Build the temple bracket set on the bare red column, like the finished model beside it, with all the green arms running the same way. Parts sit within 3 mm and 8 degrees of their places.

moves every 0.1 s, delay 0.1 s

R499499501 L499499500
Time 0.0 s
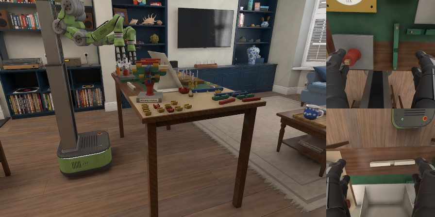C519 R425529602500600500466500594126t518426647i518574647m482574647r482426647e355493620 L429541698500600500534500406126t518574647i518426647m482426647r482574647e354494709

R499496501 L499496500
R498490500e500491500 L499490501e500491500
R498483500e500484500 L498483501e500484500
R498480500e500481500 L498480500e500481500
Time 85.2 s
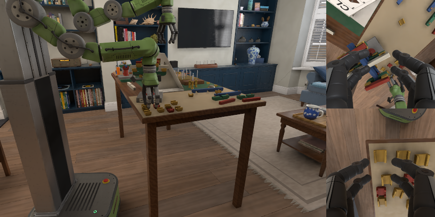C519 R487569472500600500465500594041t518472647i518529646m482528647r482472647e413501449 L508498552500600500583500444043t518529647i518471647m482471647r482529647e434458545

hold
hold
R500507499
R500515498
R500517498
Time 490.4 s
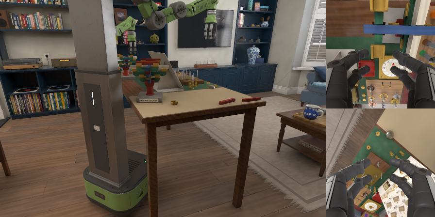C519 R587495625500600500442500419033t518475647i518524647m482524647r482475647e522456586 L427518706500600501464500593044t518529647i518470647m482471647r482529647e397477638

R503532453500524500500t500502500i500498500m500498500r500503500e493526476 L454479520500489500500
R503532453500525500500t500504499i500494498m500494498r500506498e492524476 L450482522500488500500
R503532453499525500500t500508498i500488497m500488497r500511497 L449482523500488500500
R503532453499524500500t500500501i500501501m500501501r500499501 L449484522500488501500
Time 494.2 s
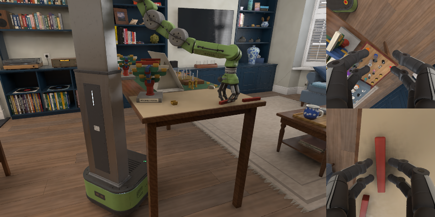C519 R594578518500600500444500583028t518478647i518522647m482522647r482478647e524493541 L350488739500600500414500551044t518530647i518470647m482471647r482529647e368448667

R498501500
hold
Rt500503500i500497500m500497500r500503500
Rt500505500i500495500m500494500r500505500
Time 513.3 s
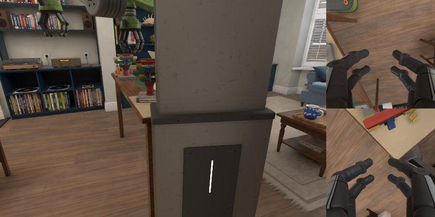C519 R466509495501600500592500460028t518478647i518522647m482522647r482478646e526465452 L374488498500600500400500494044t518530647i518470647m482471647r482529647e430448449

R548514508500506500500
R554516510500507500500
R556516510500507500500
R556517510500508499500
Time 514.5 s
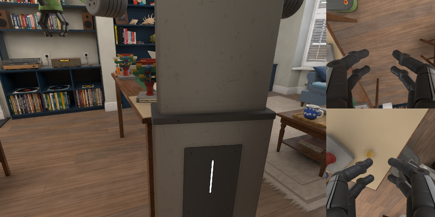C519 R537532508499600500573501432028t518478647i518522647m482522647r482478646e567488438 L374488498500600500400500494044t518530647i518470647m482471647r482529647e430448449

R554520512500507499500
R554519512501508499500
R555520512501508499500
R555520513500507499500
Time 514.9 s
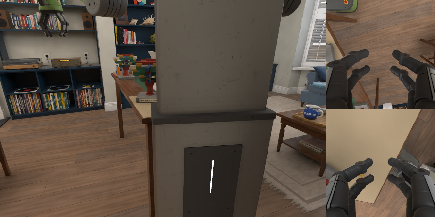C519 R561541512499600500565500424028t518478647i518522647m482522647r482478646e573491437 L374488498500600500400500494044t518530647i518470647m482471647r482529647e430448449

R554520513500507500500
R554520513501508500500
R555520513501508499500
R555519513501508499500
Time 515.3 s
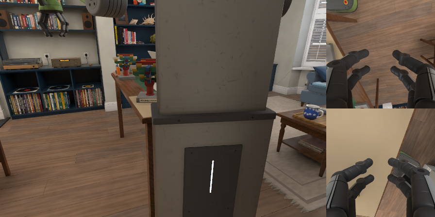C519 R581549516499600500557500418028t518478647i518522647m482522647r482478646e577494439 L374488498500600500400500494044t518530647i518470647m482471647r482529647e430449449

R554519512500507499500
R554520512500507499500
R554520513501508499500
R553519513501508499500
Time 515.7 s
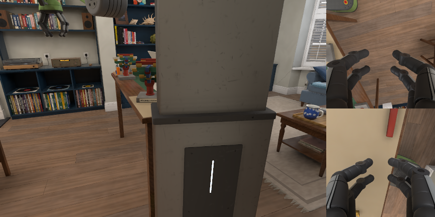C519 R608559522499600499546500411028t518478647i518522647m482522647r482478646e585495448 L374488498500600500400500494044t518530647i518470647m482471647r482529647e429449449

R552519513501507499500
R546517512501506499500
R539514510501505499500
R529510507501504499500
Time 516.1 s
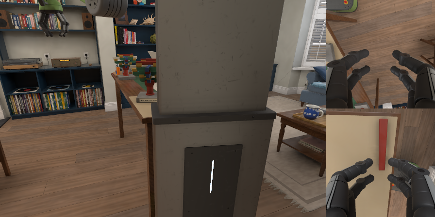C519 R628567526499600500538500407028t518478647i518522647m482522647r482478646e595494457 L374488498500600500400500494044t518530647i518470647m482471647r482529647e429449449

R519506504501503499500
R509503502
hold
hold
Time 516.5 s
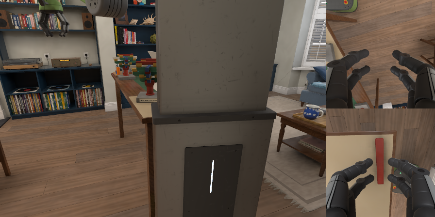C519 R633569527500600500535500406028t518478647i518522647m482522647r482478646e598493459 L374488498500600500400500494044t518530647i518470647m482471647r482529647e430449449

R500499499500500500500
hold
R500500499
R499507499
R498515499
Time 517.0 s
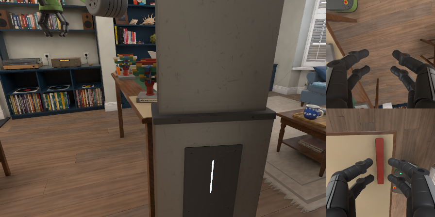C519 R633569527500600500535500406028t518478647i518522647m482522647r482478646e598493459 L374488498500600500400500494044t518530647i518470647m482471647r482529647e430449449

R498517499
R499515500
R500512499
R500509499
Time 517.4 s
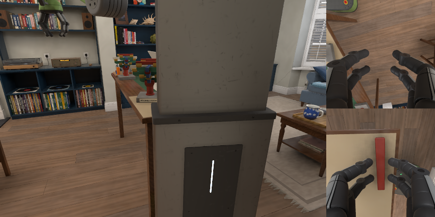C519 R632577527500600500535500406028t518478647i518522647m482522647r482478646e598494461 L374488498500600500400500494044t518530647i518470647m482471647r482529647e430449449

hold
R501501499
hold
R500499499500501500500t500503500i500497500m500497500r500502500
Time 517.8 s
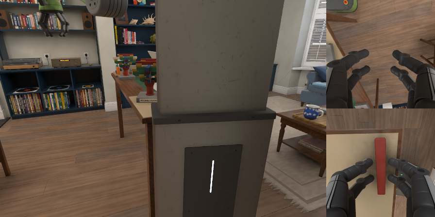C519 R632578527500600500535500406028t518478647i518522647m482522647r482478646e598494461 L374488498500600500400500494044t518530647i518470647m482471647r482529647e430449449

R500499499t500506500i500495500m500495500r500504500
hold
Rt500506500i500495500m500495500r500504500
Ri500495500m500495500r500504500
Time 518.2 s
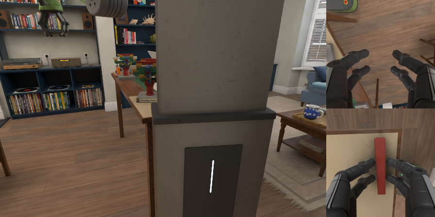C519 R632578527500600500534500406017t518484647i518517647m482517647r482482646e598494461 L374488498500600500400500494044t518530647i518470647m482471647r482529647e430449449

Rr500504500
Rt500503498i500496498m500497498r500503499
Rt500507497i500491496m500492496r500507497
Rt500510496i500488495m500489495r500511496
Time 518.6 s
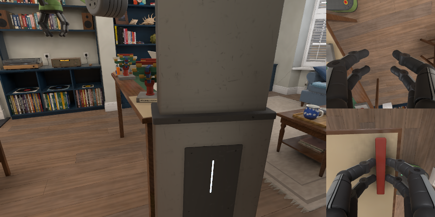C519 R632578527500600500534500406015t518485647i518516646m482515646r482484646e598494461 L374488498500600500400500494044t518530647i518470647m482471647r482529647e430449449

Rt500510496i500487495m500488496r500511496
Ri500486494m500487495r500512495
Rt500510496
hold
hold
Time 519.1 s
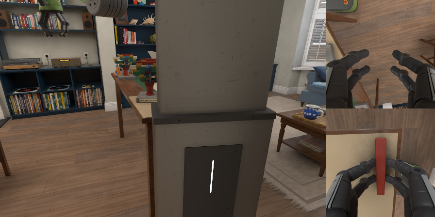C519 R632578527500600500534500406013t518486646i518515646m482514646r482485646e598494461 L374488498500600500400500494044t518530647i518470647m482471647r482529647e430448449

hold
R500500499
R499500499
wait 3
R498490500500499500500 L511506499500502500500t500499500i500501500m500501500r500499500
R495479501500498500500 L523514499500504500500
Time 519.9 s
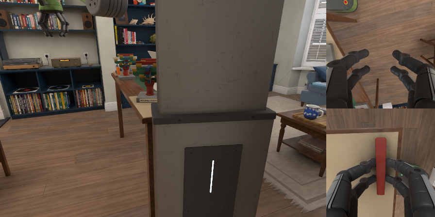C519 R632578527500600500534500406013t518486646i518515646m482514646r482485646e598494461 L374488498500600500400500494044t518530647i518470647m482471647r482529647e431450448

R487469504500497500500 L534521499500507500500
R477462506500495500500 L543526499500509500500
R470457509500493500500 L548530499500509500500
R465454511500492501500 L549532500500510499500
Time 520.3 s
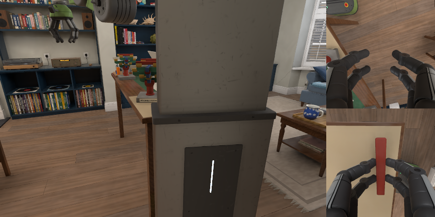C519 R624564530500600500540500408013t518486646i518515646m482514646r482485646e593492459 L390498497499600501400499505042t518529647i518471647m482471647r482528647e444461443

R463454512499491501500e487481507 L549533500500510499500
R462454512499491500500 L550533501499510499500
R462455512500491500500 L550533501499511499500e529529487
R462455512500491501500 L550534500500511499500e527531485
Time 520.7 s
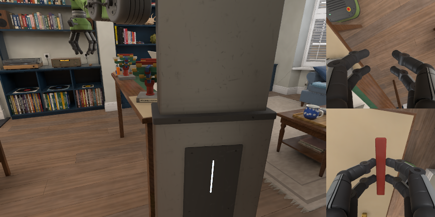C519 R609544536501600500552500414013t518486646i518515646m482514646r482485646e587485462 L411513497499600500402499520042t518529647i518471647m482471647r482528647e457473436

R462455512499491501500e488474514 L550533499500510499500e526529485
R463454512499491500500 L549532500500510499500e524524485
R463455511500492500500 L549532500500511499500e522520484
R462455511500492501500 L548533499500511499500e520519483
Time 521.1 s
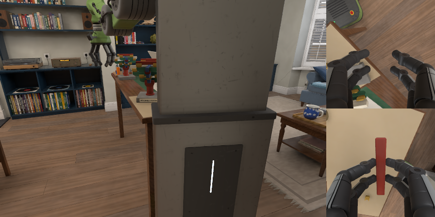C519 R593525542501600500563500422013t518486646i518515646m482514646r482485646e582474467 L433527496500600500406500535042t518529647i518471647m482471647r482528647e468484428

R462456511499491501500 L547531498500510500500e517518484
R462455512500491500500 L547530497500510500500e515517484
R463456512500491500500 L546527496500510499500e513514485
R464457511500492501500 L545524495500510499500
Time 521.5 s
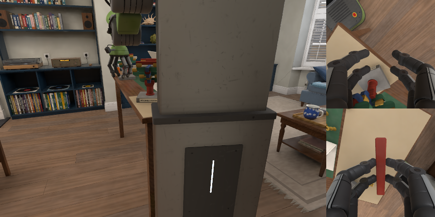C519 R576506548500600500572500431013t518486646i518515646m482514646r482485646e575461474 L454541495499600500413499550042t518529647i518471647m482471647r482528647e474492420

R467461509500493501500 L544521494501510499500
R472467507500493500500 L543519493501510499500
R480475505500495500500 L541516495500509499500
R487483503500497501500e493492509 L540515497500509499500e502505499
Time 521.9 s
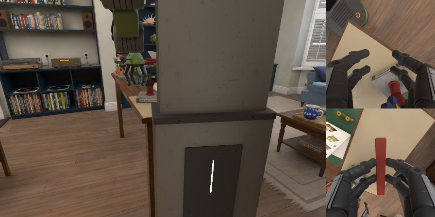C519 R564492553500600500579499439013t518486646i518515646m482514646r482485646e571451479 L470549492499600500420499561042t518529647i518471647m482471647r482528647e477495415

R494491502e498499506 L543515501500511499500e504508501
L548516505500512500500
L550516514501514500500
R501499498501500500500 L550515522501515499500
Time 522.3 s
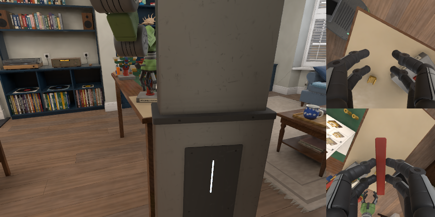C519 R561488554500600499580500441013t518486646i518515646m482514646r482485646e569448481 L492557493499600500433499574042t518529647i518471647m482471647r482528647e480499418

L547516529500515499500
R500499499 L543515532500514499500
L536514531501513499500
L530512527501511498500
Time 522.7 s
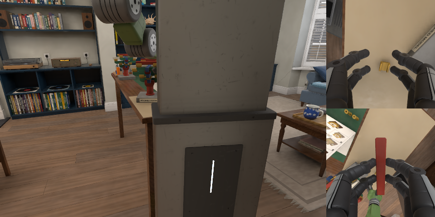C519 R561488554500600500581500441013t518486646i518515646m482514646r482485646e569448481 L510564503499600499449500586042t518529647i518471647m482471647r482528647e486499430

L521510520501509499500
L513506514501506499500
L506503506501503499500
hold
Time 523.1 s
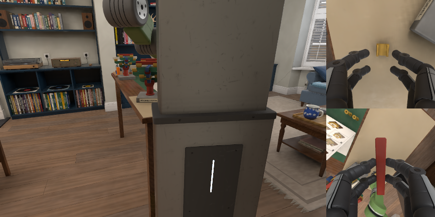C519 R561488554500600500581500441013t518486646i518515646m482514646r482485646e569448481 L521569512500600499461500592042t518529647i518471647m482471647r482528647e492498441

hold
hold
hold
L500499500
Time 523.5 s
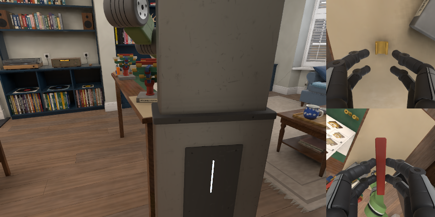C519 R561488554500600500581500441013t518486646i518515646m482514646r482485646e569448481 L521569512500600500461500592042t518529647i518471647m482471647r482528647e492498441

L500503500
L499511500
L499516500
L499515500
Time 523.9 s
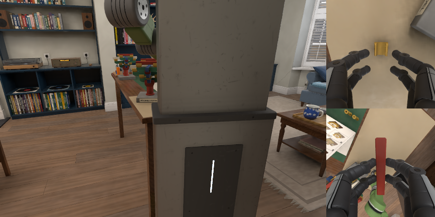C519 R561488554500600500581500441013t518486646i518515646m482514646r482485646e569448481 L521573513500600500461500592042t518529647i518471647m482471647r482528647e492499442

L500513499
L500510499
L499506499
hold
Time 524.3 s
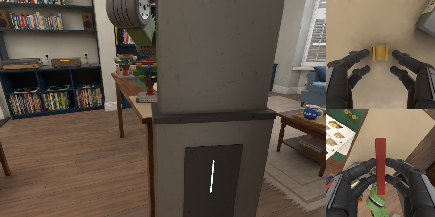C519 R561488554500600500581500441013t518486646i518515646m482514646r482485646e569448481 L521578513500600500461500592042t518529647i518471647m482471647r482528647e492499443

hold
Rt500511496m500488496 L500499498t500497500i500503500m500503500r500497500
Lt500495500i500506500m500505500r500495500
Lm500505500r500495500
Lt500495500i500506500m500505500r500495500
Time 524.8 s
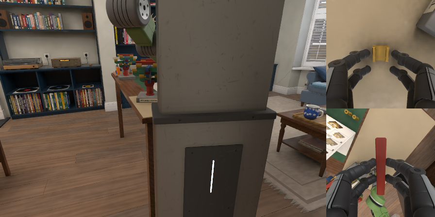C519 R561488554500600500581500441013t518487646i518515646m482514646r482485646e569448481 L521578513500600500461500592035t518525647i518474647m482474647r482525647e492500442

Lt500495500i500505500m500505500r500495500
Lt500498499i500504499m500504499r500496499
Lt500495498i500509497m500508497r500491497
Lt500494498i500511496m500509497r500491497
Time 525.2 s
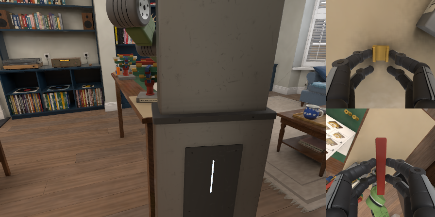C519 R561488554500600500581500441013t518487647i518515646m482514646r482485646e569448481 L521578513500600500461500592028t518522646i518478647m482480646r482520646e492500442

Lt500493498
Lr500496499
Lt500493498
hold
